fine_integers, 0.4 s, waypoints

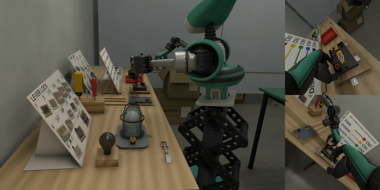R 426 -253 191, 0 0 -100, 80 60 0, 32, tips 15 24 124, 24 71 125, 6 71 125, -10 40 66, -21 39 59. L 568 -134 76, 2 -4 -100, -53 85 -4, 20, tips 16 -21 125, 15 -68 126, 6 -43 74, -10 -40 66, -21 -39 59. Base. Camera -126 1263 488, 39 -87 -31, -90 -42 4
42582,-25337,19076,-13965,-28141,-71,3161,1507,2418,12386,2351,7076,12487,627,7081,12477,-984,4004,6593,-2116,3890,5929,56794,-13445,7584,-8680,30121,-635,2003,1564,-2089,12468,1528,-6836,12578,624,-4347,7407,-979,-4048,6597,-2106,-3878,5947,0,0,0

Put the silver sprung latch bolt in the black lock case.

43510,-21475,20461,-10230,-29745,-154,3402,1500,2212,12403,2352,7159,12499,625,7170,12493,-987,4015,6645,-2098,3867,5895,55966,-4530,10404,-11082,29337,-341,1541,1567,-2499,12471,1478,-6861,12568,618,-4377,7440,-983,-4057,6580,-2082,-3957,5891,12,-19,5
